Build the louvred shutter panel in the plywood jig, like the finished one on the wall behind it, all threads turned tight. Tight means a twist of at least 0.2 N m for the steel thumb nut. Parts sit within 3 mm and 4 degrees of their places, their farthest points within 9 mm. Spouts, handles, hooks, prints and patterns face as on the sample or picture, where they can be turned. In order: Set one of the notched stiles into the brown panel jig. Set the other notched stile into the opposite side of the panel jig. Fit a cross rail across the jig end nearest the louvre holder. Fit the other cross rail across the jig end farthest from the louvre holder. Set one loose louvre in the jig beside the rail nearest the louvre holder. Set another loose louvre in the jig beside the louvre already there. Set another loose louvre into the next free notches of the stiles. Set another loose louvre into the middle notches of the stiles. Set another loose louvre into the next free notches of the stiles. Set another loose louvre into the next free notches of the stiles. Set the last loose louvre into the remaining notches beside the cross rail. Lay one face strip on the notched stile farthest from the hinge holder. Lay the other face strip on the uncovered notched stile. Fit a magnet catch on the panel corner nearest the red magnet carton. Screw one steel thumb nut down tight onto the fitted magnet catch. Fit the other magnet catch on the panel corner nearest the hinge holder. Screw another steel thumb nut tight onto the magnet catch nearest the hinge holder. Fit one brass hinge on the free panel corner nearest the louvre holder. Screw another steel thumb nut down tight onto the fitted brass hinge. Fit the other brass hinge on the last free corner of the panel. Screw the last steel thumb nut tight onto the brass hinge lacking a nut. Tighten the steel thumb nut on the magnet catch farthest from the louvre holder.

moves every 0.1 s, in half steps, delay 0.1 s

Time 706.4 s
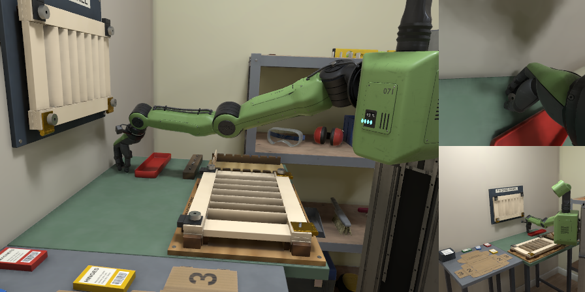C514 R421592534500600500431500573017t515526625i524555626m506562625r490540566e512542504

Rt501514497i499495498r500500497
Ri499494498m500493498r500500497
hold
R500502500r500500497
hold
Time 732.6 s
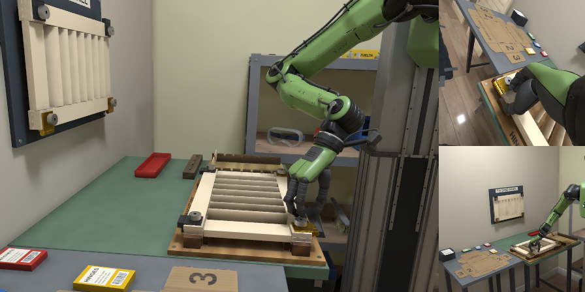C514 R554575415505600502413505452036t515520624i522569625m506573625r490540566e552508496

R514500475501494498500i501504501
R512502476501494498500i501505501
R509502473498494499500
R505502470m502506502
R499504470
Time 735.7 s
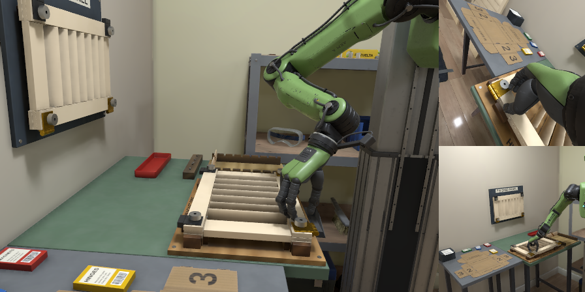C514 R549576415503600501411503455036t515520624i523570625m506573625r490540566e550507495

R513500500501498498500i501501500
R513500500501498498500i501503500
R513500500501498498500i501504501
R513500498501498498500i501504501
R513500494501496498500i501504501
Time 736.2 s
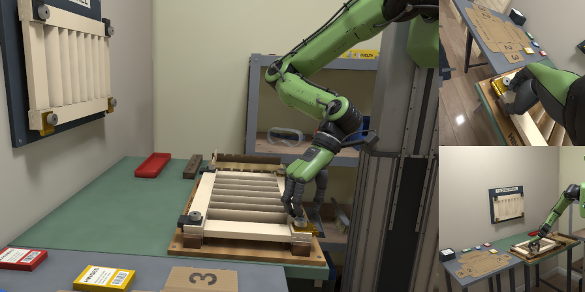C514 R552576415504600502412505453035t515520624i523569624m506573625r490540566e551508496

R509500490
R508500488501496498500i501504501
R509500486
R509500486501496498500i502506501
R507502485i502507501
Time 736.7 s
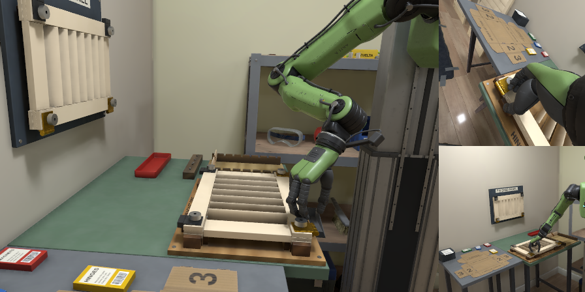C514 R554576414505600502413506451036t515521624i523569625m506573625r490540566e553510495

R506502487500496500500i502508501
R504502487
R505502485498496499500i501507500m500502500
R506502483i501507500
R505504485m501506501
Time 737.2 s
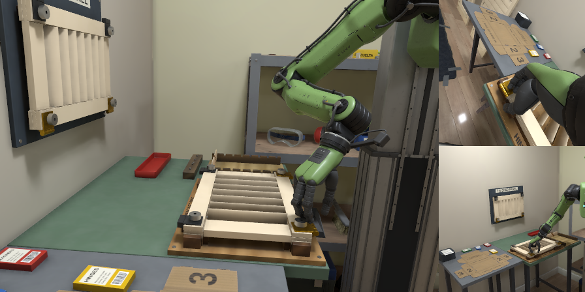C514 R556575411505600502414506449035t515521624i524573626m506569624r490540566e556513494

R502504486500498500500i500502500m501507502
R500504485i499497500m501509503
R499504485i499496500m501510503
R497506484i499496500m501511503
R496506486m501512504
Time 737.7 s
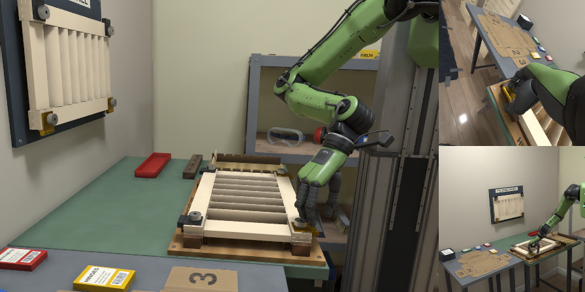C514 R557575408505600502415506448036t515521624i524575625m506568623r490540566e557516492

R494506486m501514504
R491506489m501515504
R488506492500500500500m501516503
R484506497500502500500
R484506497500504500500m500510502
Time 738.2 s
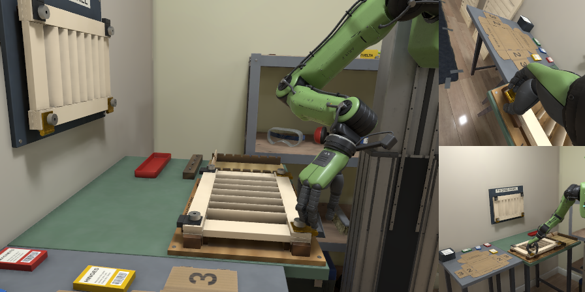C514 R556575405505600502415505448039t515520624i524573625m507575626r490540566e558518490

R486502498499504502500m499503501
R490500497m499495499
R492500499499502502500m499490498
R492500504m499491498
R491500508500502500500m499494499
